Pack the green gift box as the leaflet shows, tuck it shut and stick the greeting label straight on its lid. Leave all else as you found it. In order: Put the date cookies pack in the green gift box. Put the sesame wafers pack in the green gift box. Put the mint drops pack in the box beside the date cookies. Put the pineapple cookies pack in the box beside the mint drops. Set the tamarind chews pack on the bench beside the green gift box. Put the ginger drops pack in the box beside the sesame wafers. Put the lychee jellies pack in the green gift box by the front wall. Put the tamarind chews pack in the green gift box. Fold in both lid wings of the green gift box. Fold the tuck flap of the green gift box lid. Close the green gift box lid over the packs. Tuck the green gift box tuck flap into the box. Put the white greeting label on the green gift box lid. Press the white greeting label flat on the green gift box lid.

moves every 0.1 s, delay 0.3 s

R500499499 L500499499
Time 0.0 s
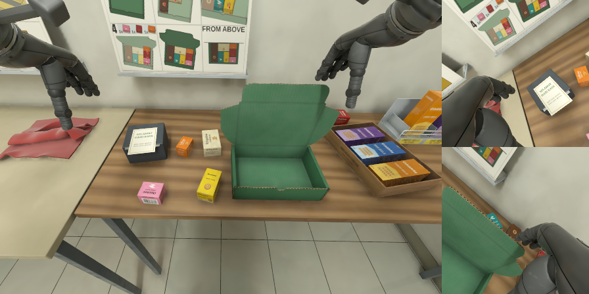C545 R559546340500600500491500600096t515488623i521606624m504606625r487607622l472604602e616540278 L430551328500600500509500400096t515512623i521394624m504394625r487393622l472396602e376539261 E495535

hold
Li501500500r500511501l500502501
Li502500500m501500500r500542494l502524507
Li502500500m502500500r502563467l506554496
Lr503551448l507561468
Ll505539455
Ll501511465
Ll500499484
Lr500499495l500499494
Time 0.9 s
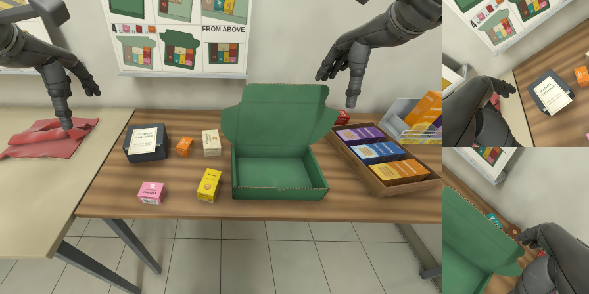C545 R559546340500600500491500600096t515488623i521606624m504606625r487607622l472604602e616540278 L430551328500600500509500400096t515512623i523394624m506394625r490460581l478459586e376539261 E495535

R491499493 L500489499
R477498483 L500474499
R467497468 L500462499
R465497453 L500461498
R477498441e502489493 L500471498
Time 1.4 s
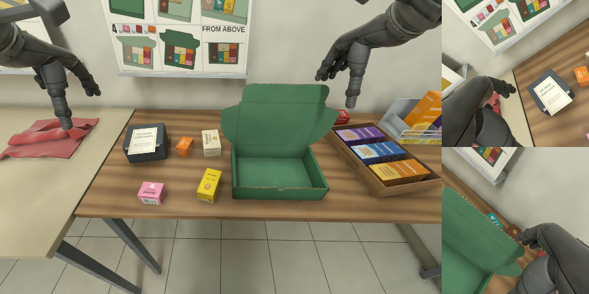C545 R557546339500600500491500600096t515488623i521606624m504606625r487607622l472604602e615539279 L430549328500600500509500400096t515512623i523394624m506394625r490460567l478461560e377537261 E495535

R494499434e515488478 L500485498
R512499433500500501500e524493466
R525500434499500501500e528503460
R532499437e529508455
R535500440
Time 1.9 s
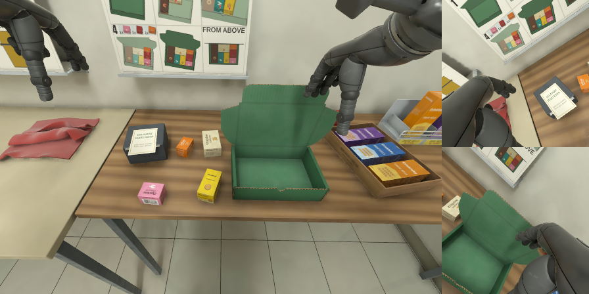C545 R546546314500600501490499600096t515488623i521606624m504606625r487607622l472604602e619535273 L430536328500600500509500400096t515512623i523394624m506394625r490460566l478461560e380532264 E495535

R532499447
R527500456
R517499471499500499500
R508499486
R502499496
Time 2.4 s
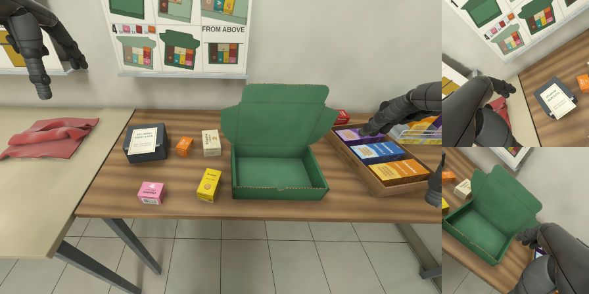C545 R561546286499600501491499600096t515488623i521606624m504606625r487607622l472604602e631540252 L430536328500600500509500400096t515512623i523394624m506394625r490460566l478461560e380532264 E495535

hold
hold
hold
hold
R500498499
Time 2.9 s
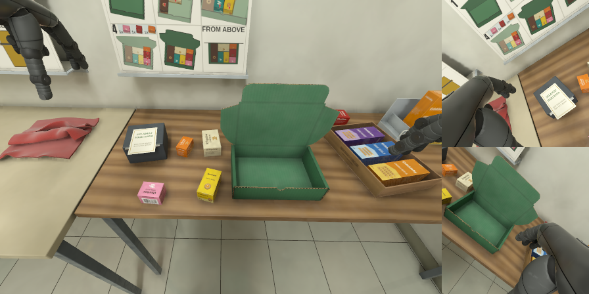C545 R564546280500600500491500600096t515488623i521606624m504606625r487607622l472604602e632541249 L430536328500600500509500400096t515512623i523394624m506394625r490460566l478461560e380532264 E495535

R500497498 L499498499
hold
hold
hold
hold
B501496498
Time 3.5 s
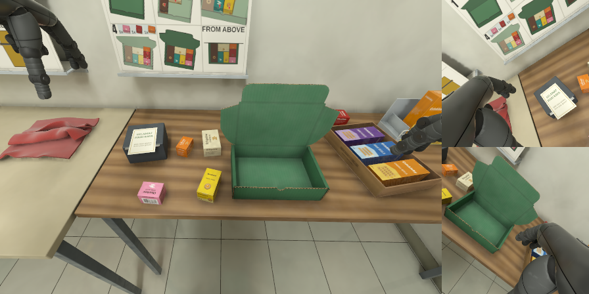C545 R564546280500600500491500600096t515488623i521606624m504606625r487607622l472604602e632541249 L430536328500600500509500400096t515512623i523394624m506394625r490460566l478461560e380532264 E495535

B502491493
R501500500 B503484489
B504478484
B505471480
B505466476
B506460473
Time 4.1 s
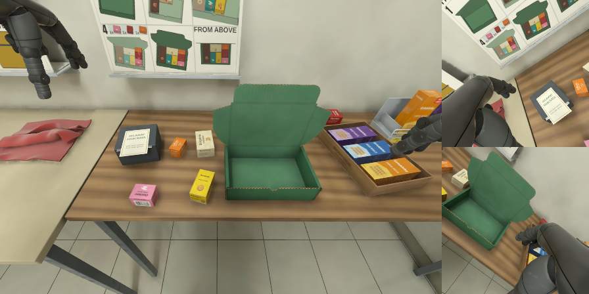C545 R564545280500600500491500600096t515488623i521606624m504606625r487607622l472604602e633541250 L430536328500600500509500400096t515512623i523394624m506394625r490460566l478461560e381532264 E495535

B507455469
B508451466
B509446462
B509442460
B509439457
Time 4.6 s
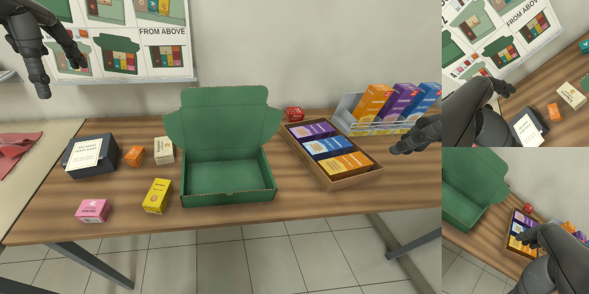C545 R564545280500600500491500600096t515488623i521606624m504606625r487607622l472604602e632541250 L430536328500600500509500400096t515512623i523394624m506394625r490460566l478461560e381532264 E495535

B509436455
B509434454
B510431452
B510431452
B510430451
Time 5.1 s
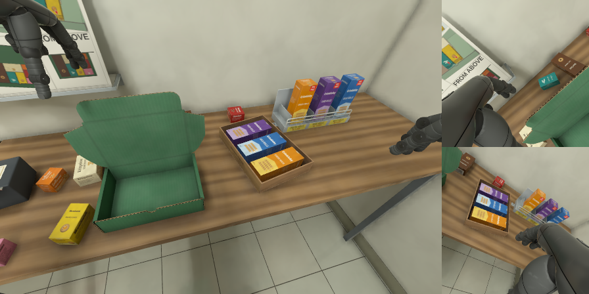C545 R564545280500600500491500600096t515488623i521606624m504606625r487607622l472604602e632541249 L430536328500600500509500400096t515512623i523394624m506394625r490460566l478461560e381532264 E495535

L500499498 B510429451
B510431452
B510431452
B510433453
B510435455
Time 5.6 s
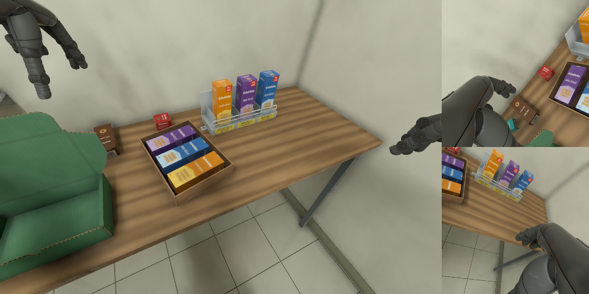C545 R564546280500600500491500600096t515488623i521606624m504606625r487607622l472604602e632541249 L430536328500600500509500400096t515512623i523394624m506394625r490460566l478461560e380532264 E495535

B509438457
B509442459
B508445461
B508449465
B507454468
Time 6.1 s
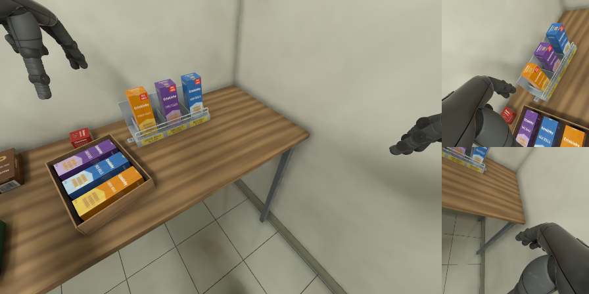C545 R564546280500600500491500600096t515488623i521606624m504606625r487607622l472604602e631541249 L430536328500600500509500400096t515512623i523394624m506394625r490460566l478461560e379532264 E495535

B507460472
B506464475
B505470479
B504477483
B503483488
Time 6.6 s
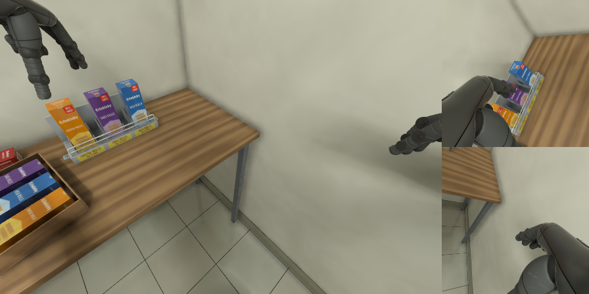C545 R564546280500600500491500600096t515488623i521606624m504606625r487607622l472604602e631541250 L430536328500600500509500400096t515512623i523394624m506394625r490460566l478461560e379532264 E495535

B502489493
hold
hold
hold
hold
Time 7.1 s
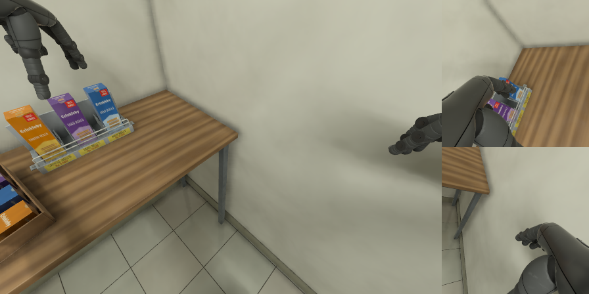C545 R564546280500600500491500600096t515488623i521606624m504606625r487607622l472604602e631541250 L429536328500600500509500400096t515512623i523394624m506394625r490460566l478461560e379532264 E495535

hold
E501500
E512499
E535497
E566494
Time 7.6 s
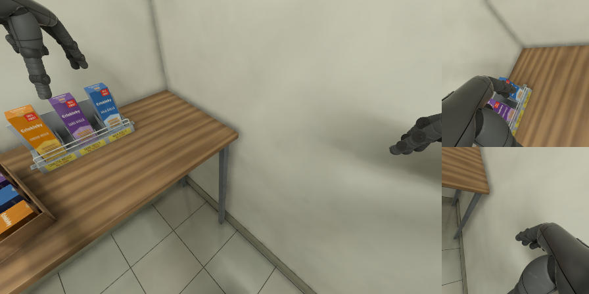C545 R564546280500600500491500600096t515488623i521606624m504606625r487607622l472604602e632541249 L430536328500600500509500400096t515512623i523394624m506394625r490460566l478461560e380532264 E495535

E598492
E625490
E645488
E657487
E660487
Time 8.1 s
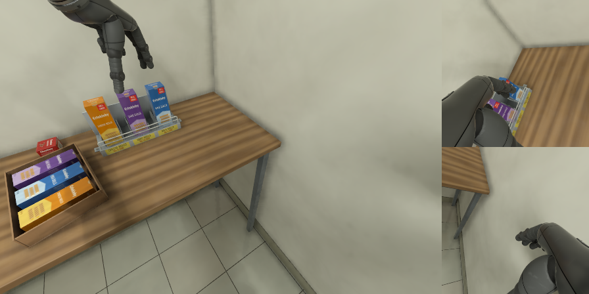C543 R579546253500600500526500596096t515488623i521606624m504606625r487607622l472604602e632542201 L470537345500600500474500404096t515512623i523394624m506394625r490460566l478461560e401532303 E515534

E654487
E638488
E614490
E583493
E549496
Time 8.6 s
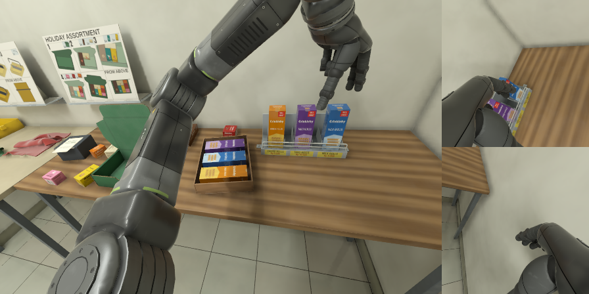C534 R573550184500600500589500546096t515488623i521606624m504606625r487607622l472604602e570545110 L567540326500600500411500454096t515512623i523394624m506394625r490460566l478461560e489536349 E563530

hold
hold
hold
hold
hold
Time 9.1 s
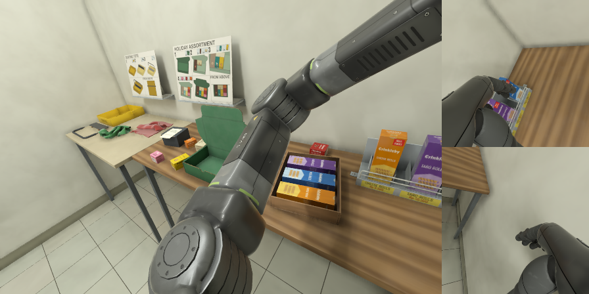C530 R558551164500600500598500518096t515488623i521606624m504606625r487607622l472604602e533547094 L593542302500600500402500482096t515512623i523394624m506394625r490460566l478461560e525538346 E580528

hold
L494505516499494499500i501502501
L488512532499488499500t500497501i501503501m500503500
L482519550498481498500i500504501m500502500l500500499
L479523557498477498500t500491503i499506502m500505501r500500498l500499498
L477525561498474498500t500497501i500502500m500503500r500500499l501500500
L477525560499473498500t500493502i500504501m500504500l501500499
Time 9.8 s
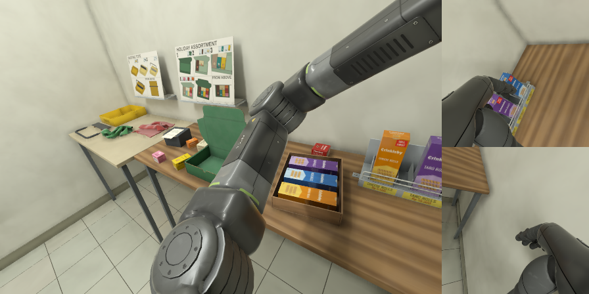C530 R558552164500600500598500518096t515488623i521606624m504606625r487607622l472604602e533547094 L591545309501600499404501472096t515511623i524397625m506395625r490460566l478461560e519541351 E580528

L478525559500473497500t500500499i500498499m500501499r500500501l500500501e459515514
L479525559500472497500t500498500i500498499m500504500e461513511
L479525559500472497500t500500499i500496498e465513507
L480525559500472497500t500498499i501497498m500504500e470513505
L480525559501472497500i501496498e472511504
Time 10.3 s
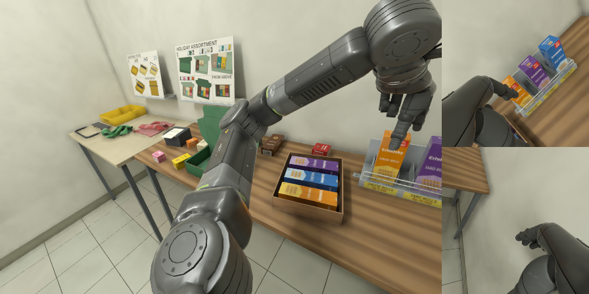C530 R558551164500600500598500518096t515488623i521606624m504606625r487607622l472604602e533547094 L581558338506600498425504434087t515504625i523404627m506400625r490460566l479461559e499550359 E580528

L480525558501472497500t499497500i501498498m500503500e475509502
L481525559501471496500t500496500i500494498
L481525559502472496500t500488501i500499499m500506500r500500498l501500498
L480526559502472497500t500498500i500499499m500503500r499500500l501500500
L480526559503473497500i500503500
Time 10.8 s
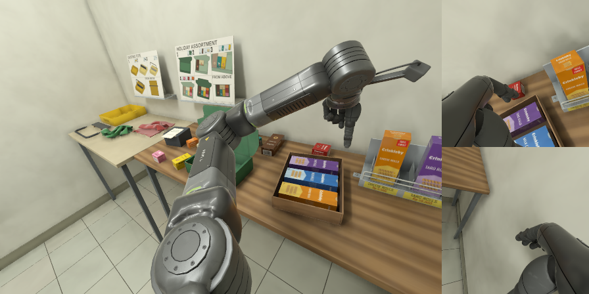C530 R558551164500600500598500518096t515488623i521606624m504606625r487607622l472604602e533547094 L571570367512599502465506407082t515501624i524404627m506405625r490460566l478461560e485556361 E580528

L480526559503473496500i500503500r500500501l500500501
L480526559504474497500i500504500
L479525558504475497500
L478525558504476497500t500499500i500501500
L478525558504476497500t500501500i500501500
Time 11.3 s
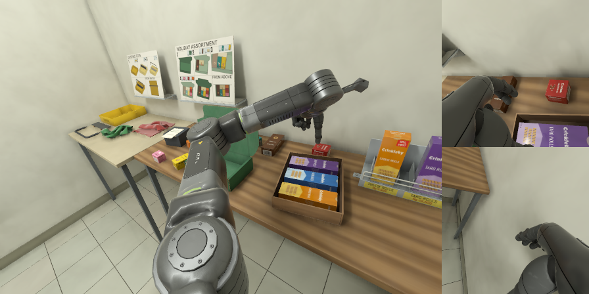C530 R558551164500600500598500518096t515488623i521606624m504606625r487607622l472604602e533547093 L562583397515598512511510401076t515498624i524405626m506409625r490460566l479461560e481558361 E580528

L477524558504476498500
L476524557505477498500e521502500
L476522555505478498500
L478517547504480499500
L483513535503485499500
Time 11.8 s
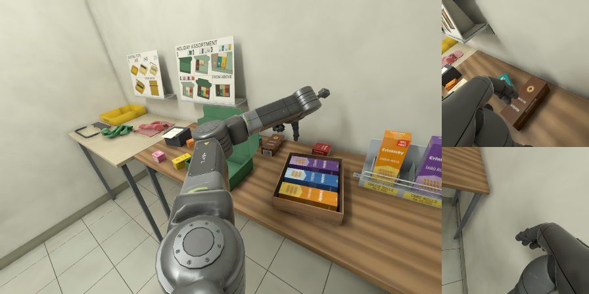C530 R558551164500600500598500518096t515488623i521606624m504606625r487607622l472604602e533547093 L550596427511597523550514415076t515499624i524407626m506409625r490460566l479461560e487560361 E580528

L491507519502491499500
L498502507502497500500
hold
hold
hold
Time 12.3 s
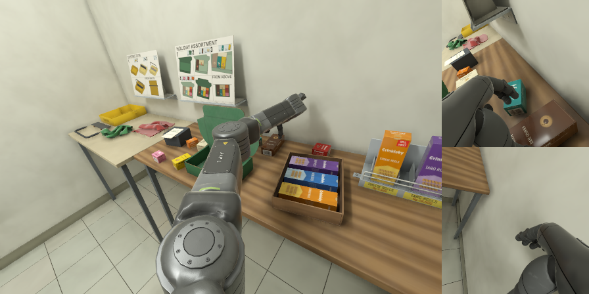C530 R558551163500600500598500518096t515488623i521606624m504606625r487607622l472604602e533547093 L541603445506595530570517431076t515499624i524408626m506409625r490460566l479461560e497562359 E580528

hold
hold
L502498498
hold
hold
hold
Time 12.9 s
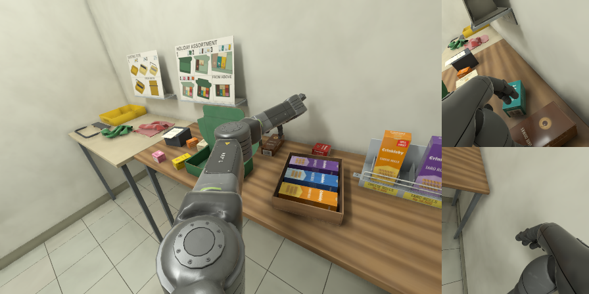C530 R558551164500600500598500518096t515488623i521606624m504606625r487607622l472604602e533547093 L542604445506595530570518431076t515499624i524408626m506409625r490460566l479461560e498562359 E580528

L502497497500495500500
L505497495500491500500
L507498495500489500500
L505499495500490500500
L503499497500493500500
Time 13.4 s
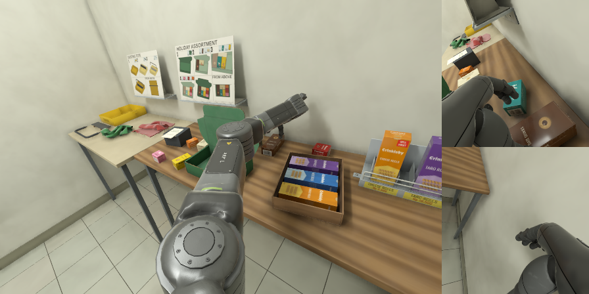C530 R558551164500600500598500518096t515488623i521606624m504606625r487607622l472604602e533547093 L543603444505595531574518435076t515499624i524408626m506409625r490460566l479461560e501562359 E580528

hold
L500498499
hold
hold
hold
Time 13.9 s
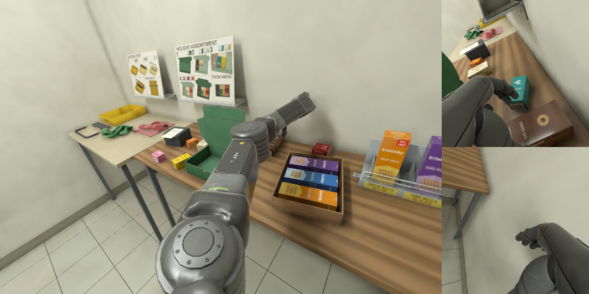C530 R558551164500600500598500518096t515488623i521606624m504606625r487607622l472604602e533547093 L544603443501595531580517443076t515499624i524408626m506409625r490460566l479461560e508562357 E580528

hold
L499498499
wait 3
L500512499
L500525499
L501532499500499500500
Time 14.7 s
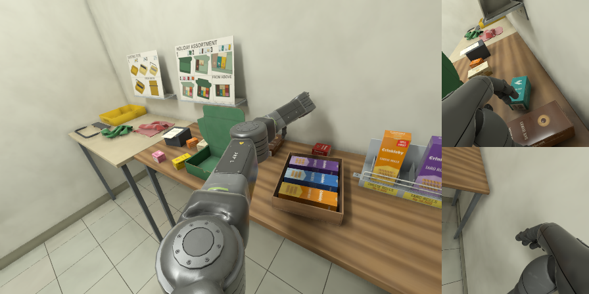C530 R558551164500600500598500518096t515488623i521606624m504606625r487607622l472604602e533547093 L544603443501595531580517442076t515499624i524408626m506409625r490460566l479461560e508562357 E580528

L501528499
L501517499
hold
hold
Lt500497500i500501500m501503500
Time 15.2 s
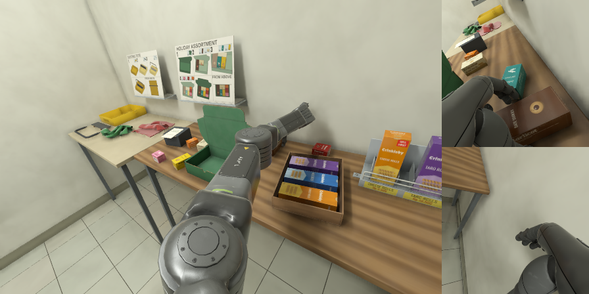C530 R558551164500600500598500518096t515488623i521606624m504606625r487607622l472604602e533547093 L544616443501595531580518443076t515499624i524408626m506409625r490460566l479461560e510567356 E580528

Lt500491500i500507500m501508500
Lt500488500i500510500m500512500
Lt500489500i500510500m500510500
Lt500496500i500504500m500498500
Lt500501500i500499500m500499500
Lt500496500i500501500m500504499r500500499l500500499
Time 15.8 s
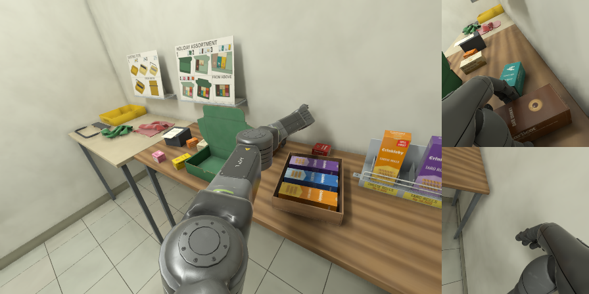C530 R558551164500600500598500518096t515488623i521606624m504606625r487607622l472604602e533547093 L544616443501595531580517443058t515489624i524416626m506417625r490460566l479461560e510567356 E580528

Lt500490499i500505499m500508498r500500497l500500497
L499497499t501486498i500507499m500509498l501500497
L499489499t501486499m500507499r500500497
L499478499t501485498i499507499m500509499r500500497l501499498
L500465499l501500498
L500460499i499507500r500500497l500500498
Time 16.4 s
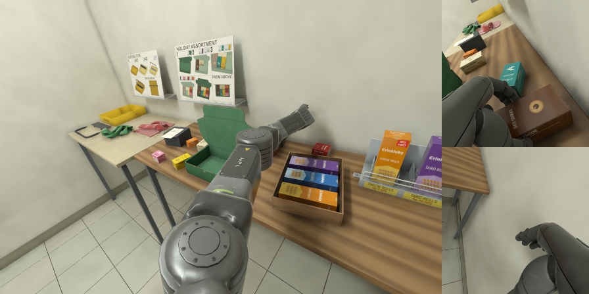C530 R558551164500600500598500518096t515488623i521606624m504606625r487607622l472604602e533547093 L544616443501595531580517443054t515488624i524418625m507419625r490460563l479461557e510567356 E580528

L500471499r500500497l500500498
L499486499
L499497499500500500500r500499497l500499498
hold
hold
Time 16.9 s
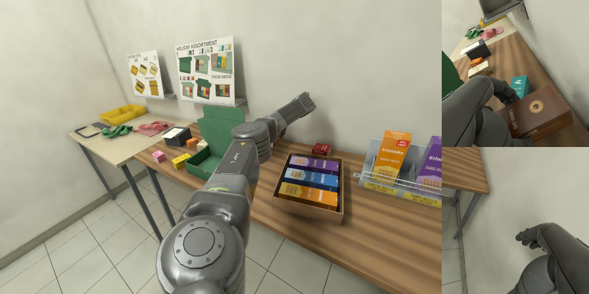C530 R558551164500600500598500518096t515488623i521606624m504606625r487607622l472604602e533547093 L544602443501595531580517443054t515488624i523419625m507420625r490460559l479460554e509562357 E580528

L500492490500506500500m499508499r499499499l500499499e475495506
L500487482501513499500
L499483474501518499500
L499480468501522499500r500498499
L501476462501526499500
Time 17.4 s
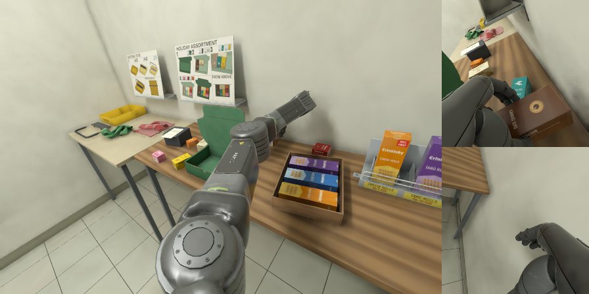C530 R558551163500600500598500518096t515488623i521606624m504606625r487607622l472604602e533547093 L544601441503595531578517439054t515488624i523419625m506420625r490459557l478459552e500561359 E580528

L502474456502530499500
L504473451502533498500
L504474448501535498500
L504476448501537498500e449500489
L502479450501538498500e451503486
